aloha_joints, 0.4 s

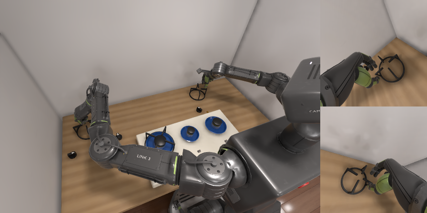R joints 78 34 -82 86 44 -81 76, 614 -192 100, 0 0 -100, 92 -39 0, 26, tips 15 26 124, 24 67 126, 6 67 125, -10 40 66, -22 39 60. L joints 80 57 -77 64 46 -92 90, 549 560 126, 0 -1 -100, -10 -100 1, 26, tips 15 -26 124, 24 -67 125, 6 -67 125, -10 -40 66, -22 -39 60. Torso joints 451. Base. Camera -42 421 799, 61 -27 -74, -37 -93 3
[1.389, 0.990, -1.341, 1.123, 0.811, -1.604, 1.576, 0.27, 0.015, -0.026, 0.124, 0.024, -0.067, 0.125, 0.006, -0.067, 0.125, -0.010, -0.040, 0.066, -0.022, -0.039, 0.060, 1.368, 0.595, -1.430, 1.497, 0.775, -1.414, 1.334, 0.27, 0.015, 0.026, 0.124, 0.024, 0.067, 0.126, 0.006, 0.067, 0.125, -0.010, 0.040, 0.066, -0.022, 0.039, 0.060, 0.451, 0.000, 0.000, 0.000]

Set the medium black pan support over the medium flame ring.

[1.372, 0.909, -1.331, 0.927, 0.787, -1.616, 1.653, 0.27, 0.015, -0.026, 0.124, 0.024, -0.068, 0.125, 0.006, -0.067, 0.125, -0.010, -0.040, 0.066, -0.021, -0.039, 0.060, 1.368, 0.596, -1.430, 1.498, 0.775, -1.414, 1.334, 0.27, 0.015, 0.026, 0.124, 0.024, 0.067, 0.126, 0.006, 0.067, 0.125, -0.010, 0.040, 0.066, -0.021, 0.039, 0.060, 0.451, 0.000, 0.000, 0.000]
